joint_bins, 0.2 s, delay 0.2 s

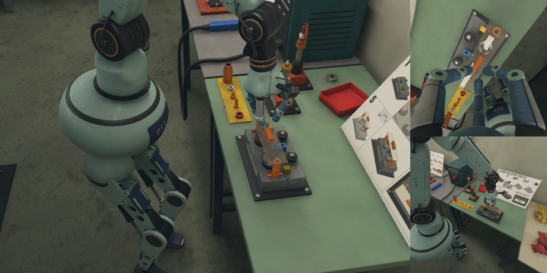R joints 14 7 120 3 36 138, 409 -102 164, 16 -4 -99, -88 -45 -13, 22, tips 0 -21 144, 15 9 143, -16 9 143. Torso joints 287. Base. Camera 505 -887 828, -23 70 -68, 95 31 0

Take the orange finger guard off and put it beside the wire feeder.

127 137 124 127 129 129 65 128 128 128 128 128 128 128 128 128 128 128 128 128
